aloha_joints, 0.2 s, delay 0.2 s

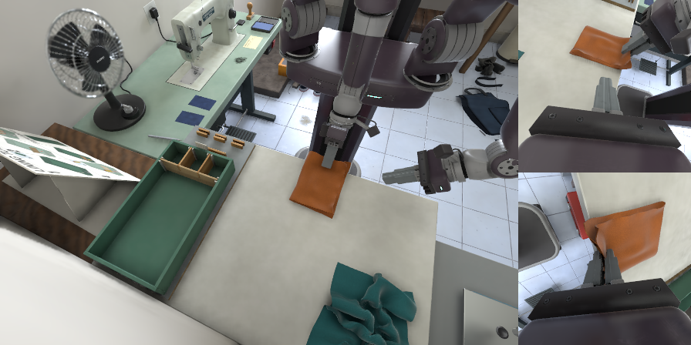R joints -48 22 36 119 -127 25 -95, 336 7 23, 46 0 -89, 89 -1 46, 10. L joints 27 10 61 88 -122 -61 -156, 374 166 85, 12 -77 -62, -99 -16 0, 0. Torso joints 705. Base. Camera 814 15 657, -49 -25 -84, -39 92 -4
[0.480, 0.183, 1.056, 1.527, -2.122, -1.061, -2.730, 0.00, -0.846, 0.381, 0.628, 2.080, -2.212, 0.442, -1.649, 0.11, 0.705, 0.000, 0.000, 0.000]

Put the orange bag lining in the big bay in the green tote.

[0.480, 0.183, 1.056, 1.527, -2.121, -1.061, -2.730, 0.00, -0.858, 0.379, 0.640, 2.082, -2.216, 0.448, -1.630, 0.06, 0.705, 0.000, 0.000, 0.000]
